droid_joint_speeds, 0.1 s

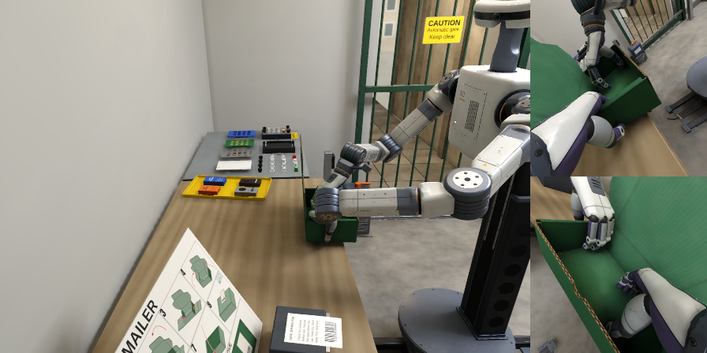R joints 38 10 -50 89 22 -68 33, 574 53 871, -2 15 -99, 92 38 4, 68, tips 16 5 124, 21 87 126, 4 88 125, -13 87 122, -28 89 109. L joints 64 37 -71 56 113 -73 -85, 613 221 877, 0 -7 -100, 5 100 -7, 4, tips 16 -44 121, 21 -63 124, 4 -64 124, -12 -65 120, -27 -68 109. Torso joints 742. Base. Camera 787 1167 1528, 1 -91 -42, -100 0 -3

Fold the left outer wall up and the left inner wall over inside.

[0.00, 0.00, 0.00, 0.00, 0.00, 0.00, 0.00, 0.47, 0.000, 0.000, 0.000, 0.000, 0.000, 0.000, 0.002, 0.001, 0.011, 0.000, 0.000, 0.000, 0.000, 0.000, 0.000, -0.05, -0.03, 0.01, -0.07, -0.01, 0.02, -0.06, 1.00, -0.005, 0.050, 0.026, 0.002, -0.025, 0.010, 0.000, -0.014, 0.007, 0.000, -0.007, 0.011, 0.000, 0.000, 0.000, 0.000, 0.000, 0.000, 0.00]
